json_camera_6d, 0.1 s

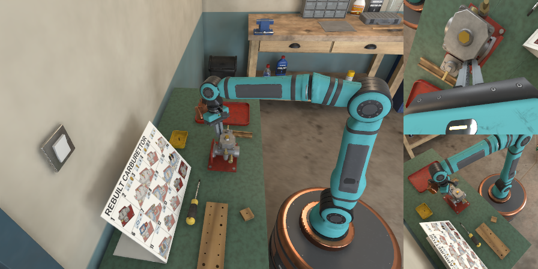R 81 -3 1141, 17 83 52, -79 43 -43, 8. Camera 871, -4 -75 -66
{"arm": {"position": [0.081, -0.003, 1.141], "rotation": [0.582, 0.344, -0.737, -0.795, 0.431, -0.427], "gripper": 0.008}}

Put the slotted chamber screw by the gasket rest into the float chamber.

{"arm": {"position": [0.080, -0.003, 1.140], "rotation": [0.582, 0.343, -0.737, -0.795, 0.429, -0.428], "gripper": 0.007}}
